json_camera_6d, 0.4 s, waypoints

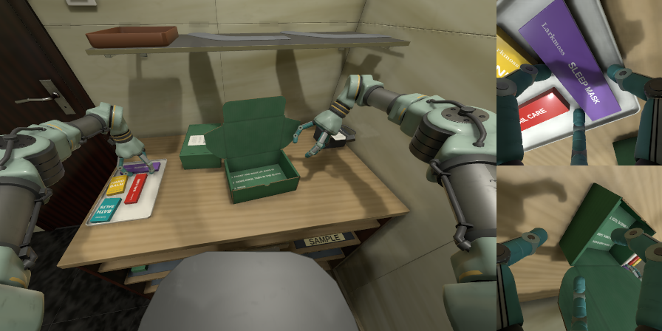R 220 -64 633, -49 73 48, -82 -20 -53, 86, tips 0 -51 146, 44 26 146, -44 25 146. L -450 12 713, 0 73 69, -14 -68 72, 77, tips 0 46 147, 40 -23 147, -40 -23 146. Base. Head 0 43. Camera 518, 0 -73 -69
{"right": {"position": [0.220, -0.064, 0.633], "rotation": [0.294, 0.653, -0.698, -0.820, -0.203, -0.535], "gripper": 0.086, "thumb": [0.000, -0.051, 0.146], "index": [0.044, 0.026, 0.146], "middle": [-0.044, 0.025, 0.146]}, "left": {"position": [-0.450, 0.012, 0.713], "rotation": [-0.990, 0.100, -0.101, -0.142, -0.679, 0.720], "gripper": 0.077, "thumb": [0.000, 0.046, 0.147], "index": [0.040, -0.023, 0.147], "middle": [-0.040, -0.023, 0.146]}, "base": [0.000, 0.000, 0.000], "head": [0.001, 0.751]}

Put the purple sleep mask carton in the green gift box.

{"right": {"position": [0.220, -0.064, 0.633], "rotation": [0.294, 0.653, -0.698, -0.820, -0.204, -0.535], "gripper": 0.086, "thumb": [0.000, -0.051, 0.146], "index": [0.044, 0.026, 0.146], "middle": [-0.044, 0.025, 0.146]}, "left": {"position": [-0.451, 0.013, 0.713], "rotation": [-0.990, 0.100, -0.101, -0.143, -0.679, 0.720], "gripper": 0.067, "thumb": [0.000, 0.042, 0.147], "index": [0.037, -0.021, 0.147], "middle": [-0.036, -0.021, 0.146]}, "base": [0.000, 0.000, 0.000], "head": [0.001, 0.751]}
